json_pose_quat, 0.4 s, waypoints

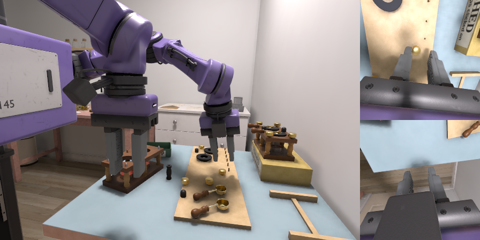R 409 -114 116, 0 0 -100, 100 -6 0, 31. L 592 100 67, 18 20 -96, 98 -14 15, 31. Base. Camera 535 -414 263, -12 97 -20, 99 13 2
{"right": {"position": [0.409, -0.114, 0.116], "rotation": [0.000, -0.727, -0.687, 0.000], "gripper": 0.031}, "left": {"position": [0.592, 0.100, 0.067], "rotation": [0.016, -0.744, -0.654, -0.132], "gripper": 0.031}, "base": [0.000, 0.000, 0.000]}

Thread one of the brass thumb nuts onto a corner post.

{"left": {"position": [0.594, 0.102, 0.084], "rotation": [0.000, -0.675, -0.738, -0.001]}}
